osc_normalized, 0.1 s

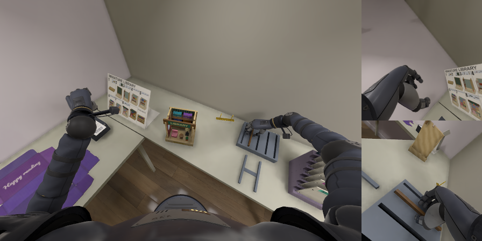R 537 -459 49, 1 2 -100, 38 93 2, 24, tips 15 27 124, 21 67 125, 4 66 125, -13 67 122, -28 69 109. L 529 398 350, 62 35 -70, -61 -35 -71, 28, tips 14 -18 124, 15 -76 126, 6 -44 74, -10 -40 66, -21 -39 60. Base. Head 0 52. Camera 125 0 722, 61 0 -79, 0 -100 0

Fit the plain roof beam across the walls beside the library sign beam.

[0.000, 0.000, 0.000, 0.000, 0.000, 0.000, 0.49, 0.000, 0.000, 0.000, 0.000, 0.000, 0.000, 0.000, 0.000, 0.000, 0.000, 0.000, 0.000, 0.000, 0.000, 0.000, 0.000, 0.000, 0.000, 0.000, 0.000, 0.000, 0.43, 0.000, 0.000, 0.000, 0.000, 0.000, 0.000, 0.000, 0.000, 0.000, 0.000, 0.000, 0.000, 0.000, 0.000, 0.000, 0.000, 0.000, 0.000, 0.000, 0.000]
